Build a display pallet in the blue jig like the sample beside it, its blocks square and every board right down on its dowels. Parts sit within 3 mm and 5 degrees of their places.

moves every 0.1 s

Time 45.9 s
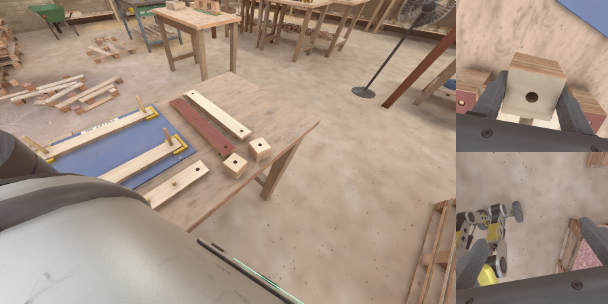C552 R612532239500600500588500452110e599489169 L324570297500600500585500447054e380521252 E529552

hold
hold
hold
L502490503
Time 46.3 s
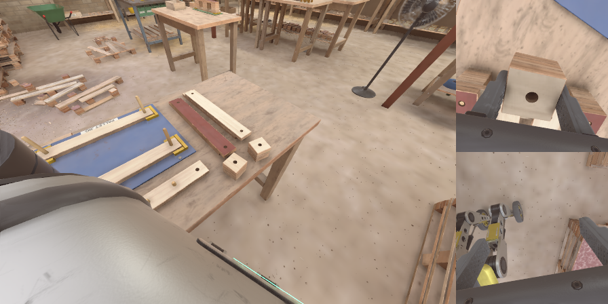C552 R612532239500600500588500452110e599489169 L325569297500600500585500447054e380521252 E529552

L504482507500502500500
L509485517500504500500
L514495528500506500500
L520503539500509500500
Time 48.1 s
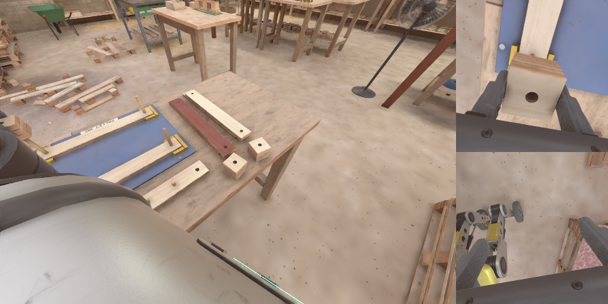C552 R612532239500600500588500452110e599489169 L345576336500600500565500424054e379522273 E529552

L501510500
L500513500
L500520500
L500527500
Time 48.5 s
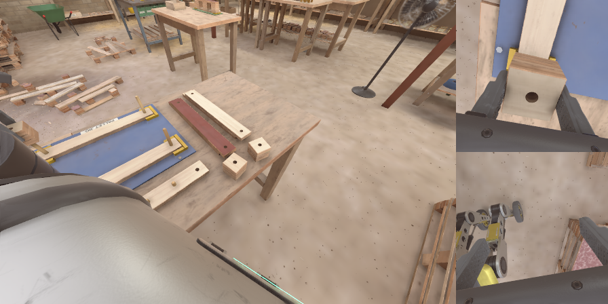C552 R612532239500600500588500452110e599489169 L345582336500600500565500424054e379524273 E529552

L500530500
L500529500
L500523500
L500516500
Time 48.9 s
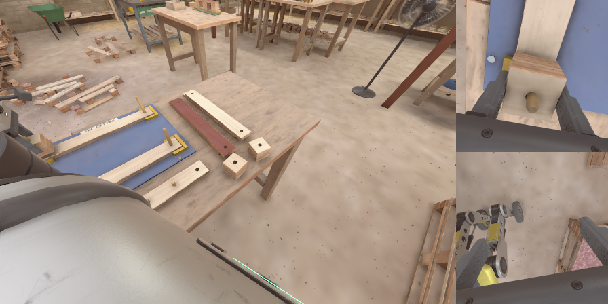C552 R612532239500600500588500452110e599489169 L345595336500600500565500424054e380526274 E529552

L500508500
hold
hold
L500502500500501500522
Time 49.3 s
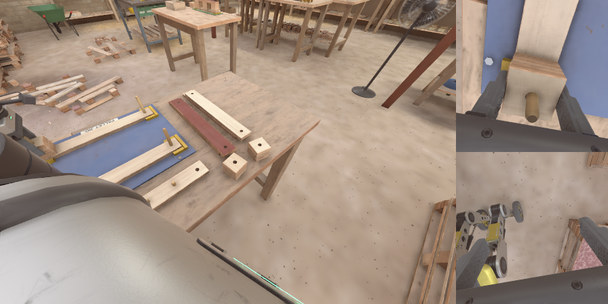C552 R612532239500600500588500452110e599489169 L345596336500600500565500424054e379527275 E529552

hold
hold
hold
hold
hold
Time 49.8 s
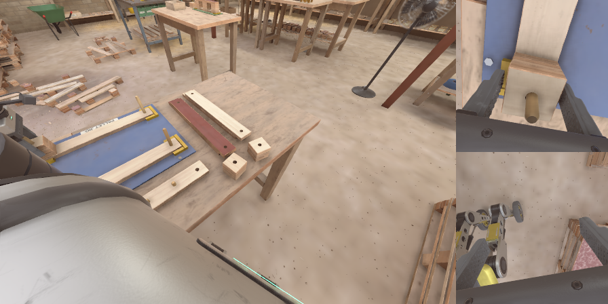C552 R612532239500600500588500452110e599489169 L345597336500600500564500423077e379527275 E529552

L500500500
hold
hold
hold
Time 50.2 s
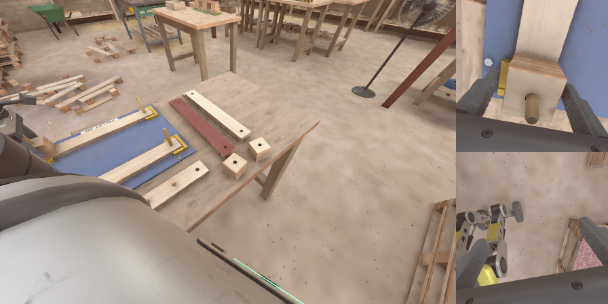C552 R612532239500600500588500452110e599489169 L345597336500600500564500423076e380527274 E529552

L500487500
L502473500
L513462498500503500500
L525457497500506500500
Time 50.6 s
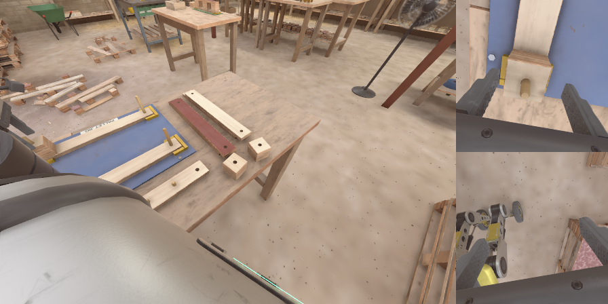C552 R612532239500600500588500452110e599489169 L349584336500600500562500421076e379524271 E529552

L541468496500511500500
L555485495499514499500
L562498495499515499500e500501483
L563504495500516499500e500504488
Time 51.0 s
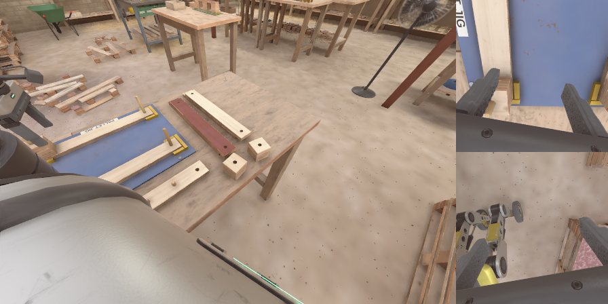C552 R612532239500600500588500452110e599489169 L372578334500600500544500410076e379521263 E529552

L563506494500517499500
L564506494500516499500
L564506494500516499500
L564506494499516499500e499504511
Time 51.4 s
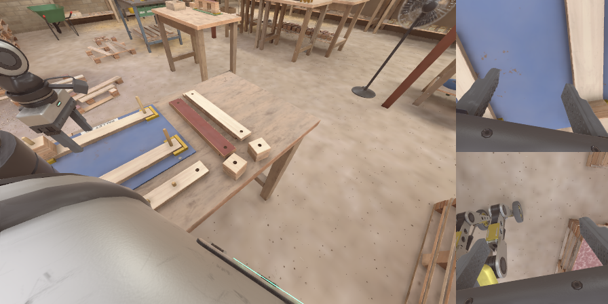C552 R612532239500600500588500452110e599489169 L400581331500600500522500402076e379522261 E529552

L564506494499516499500
L564505495500516499500
L564505494500517499500
L564505494500517499500
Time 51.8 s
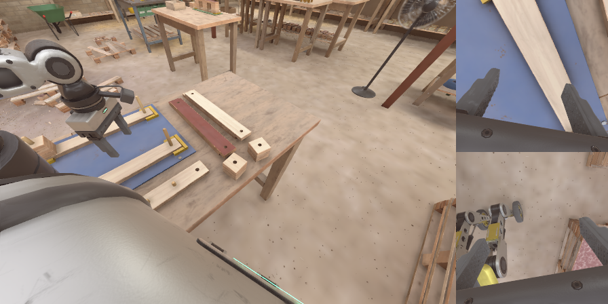C552 R612532239500600500588500452110e599489169 L427582328500600500497500400076e379522272 E529552

L563505494500516499500
L562506494499515500500
L562505495499516500500
L562505495500516499500
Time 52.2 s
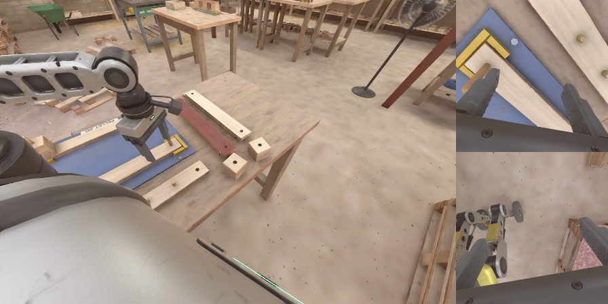C552 R612532239500600500588500452110e599489169 L455585326499600499473499404076e386525297 E529552

L562505494500516499500
L563505494500516499500e547513560
L563505495500516499500e556508555
L562504495500516500500e560507548
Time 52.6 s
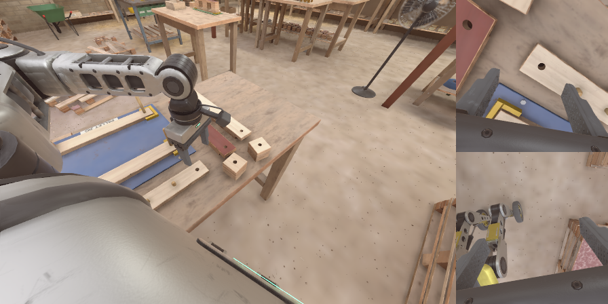C552 R612532239500600500588500452110e599489169 L482587323500600500450499413076e407530323 E529552

L560504494500515500500
L557504494500514499500
L545504495500512499500
L531503497500509499500
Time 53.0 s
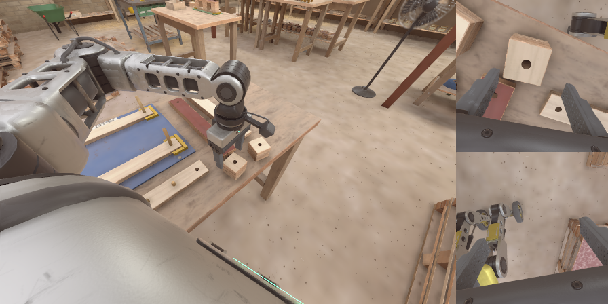C552 R612532239500600500588500452110e599489169 L504588321499600499435499424076e432533336 E529552

L516501499
hold
L500500500
hold
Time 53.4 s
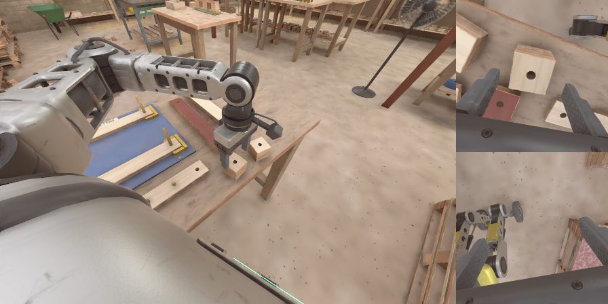C552 R612532239500600500588500452110e599489169 L507588321500600499433500426076e436534337 E529552

L500501500
L500507500
L500514501
L500520501
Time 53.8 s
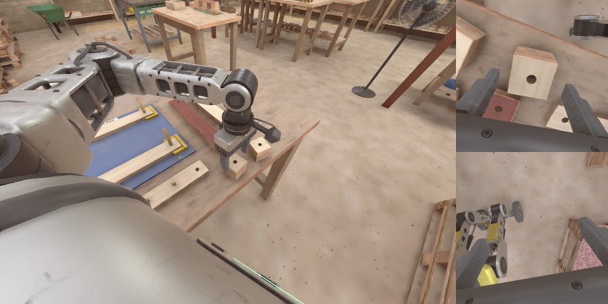C552 R612532239500600500588500452110e599489169 L507592321500600499433500426076e436535337 E529552

L500522500
L500521499
L500517500
L500510500
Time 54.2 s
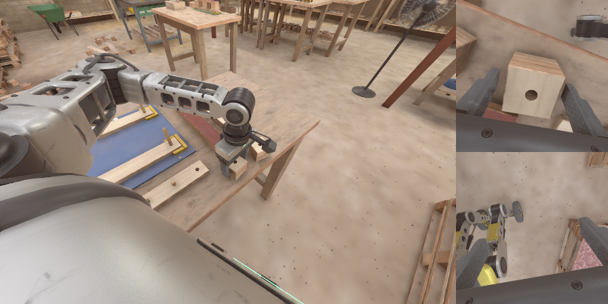C552 R612532239500600500588500452110e599489169 L507601321500600499433500426076e436540337 E529552

hold
hold
hold
L500500500500500500468
hold
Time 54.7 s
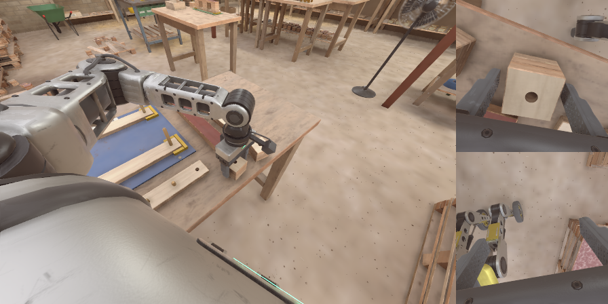C552 R612532239500600500588500452110e599489169 L507601321500600499433500426059e436540337 E529552

hold
hold
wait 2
L499487500
L496472502
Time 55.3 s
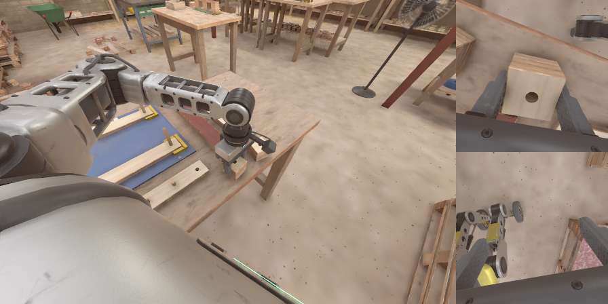C552 R612532239500600500588500452110e599489169 L507599321500600499433500426055e436539337 E529552

L486460506
L474455511500502500500e471473494
L459462517500503500500
L448474522500504501500
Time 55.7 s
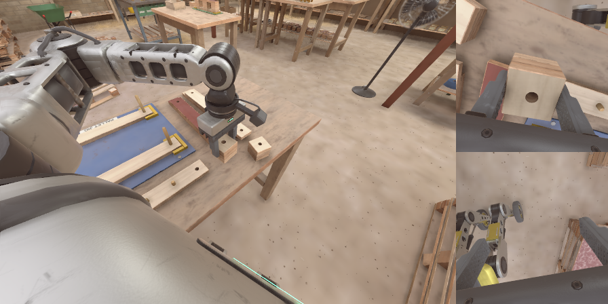C552 R612531239500600500588500452110e599489169 L495581326501600500431500427055e423529333 E529552

L443482524500504500500
L442486524500504500500
L443486524500504501500
L444486524500504501500e464493463
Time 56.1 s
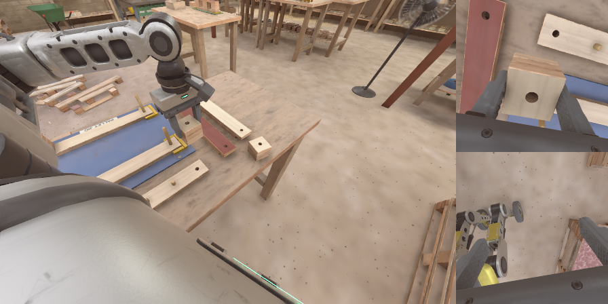C552 R612531239500600500588500452110e599489169 L470574336501600499427500432055e401527318 E529552

L449488522500504500500
L457492518501503500500
L471503512501502501500
L484511507
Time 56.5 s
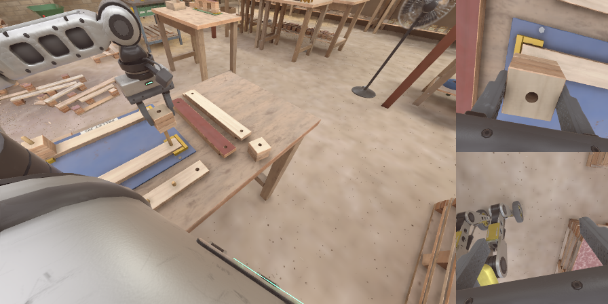C552 R612532239500600500588500452110e599489169 L452572344501600500424501435055e391526306 E529552

L493510503
L499503501
hold
hold
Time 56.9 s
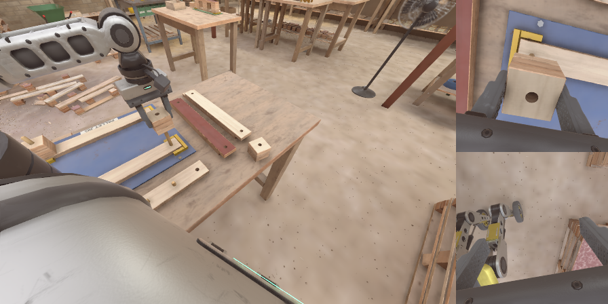C552 R612532239500600500588500452110e599489169 L450575345500600500424500435055e390526305 E529552

L501504500
L501508500
L500511500
L500513500
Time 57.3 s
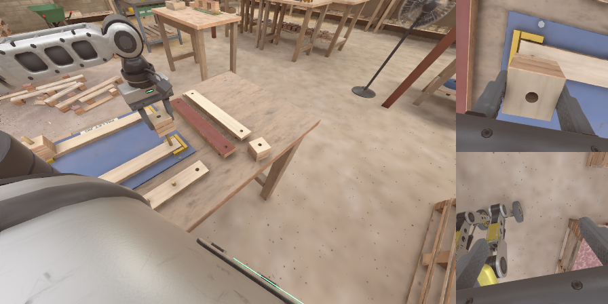C552 R612532239500600500588500452110e599489169 L450578345500600500424500435055e390526305 E529552

L500520500
L500527500
L500531500
L500530500
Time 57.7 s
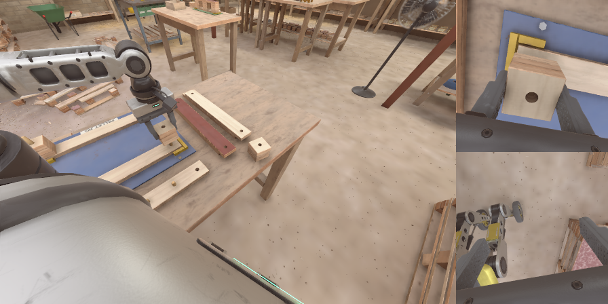C552 R612532239500600500588500452110e599489169 L450589345500600500424500435055e391527305 E529552

L500523500
L500516500
L500508500
L500502500
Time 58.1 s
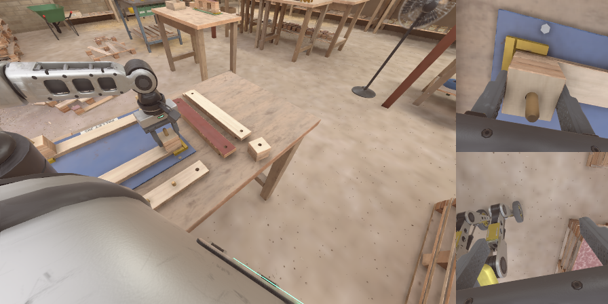C552 R612532239500600500588500452110e599489169 L450596345500600500424500435055e391528306 E529552

hold
hold
L500502500500500500521
hold
hold
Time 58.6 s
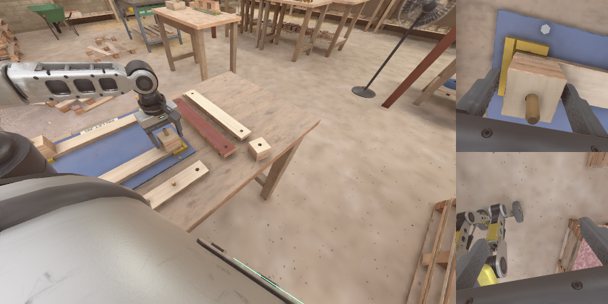C552 R612532239500600500588500452110e599489169 L451597345500600500424500435076e391528306 E529552

hold
hold
hold
L500487500
L502474500
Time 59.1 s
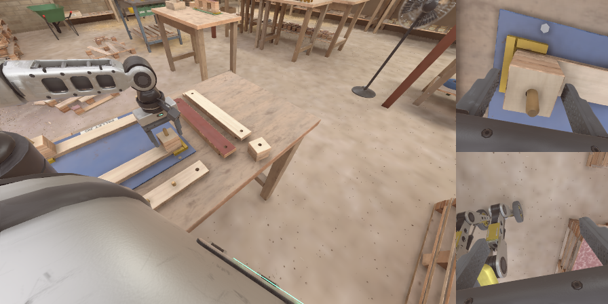C552 R612532239500600500588500452110e599489169 L451593345500600500424500435076e391528306 E529552

L512463499500501500500
L526459498500503500500
L542471497500504500500
L554490496500504500500e534501540
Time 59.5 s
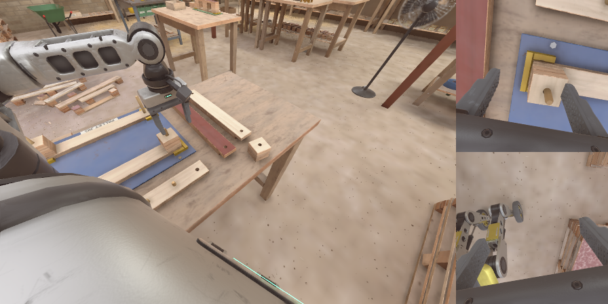C552 R612532239500600500588500452110e599489169 L464579344500600500421500439076e396528313 E529552

L560503495499505500500e542502542
L561508495500505500500e547505539
L561510495500505500500e551506535
L561510496500505499500
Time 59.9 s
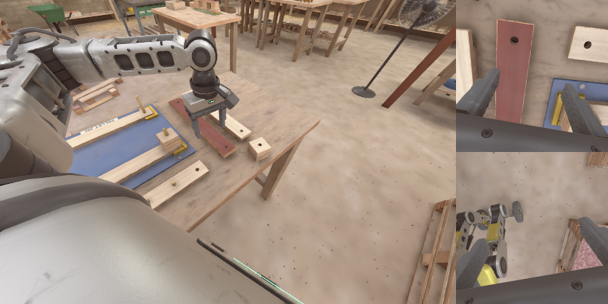C552 R612532239500600500588500452110e599489169 L491582342500600500417500445076e417529330 E529552

L561510495500505499500
L560510495500505500500
L559510495500505500500
L555509495500505499500
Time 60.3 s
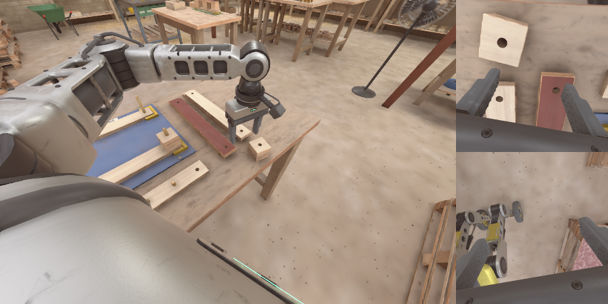C552 R612532239500600500588500452110e599489169 L517587339499600499413499451076e442533339 E529552

L544507496501504499500
L530505498501503499500e529499501
L515503499
hold
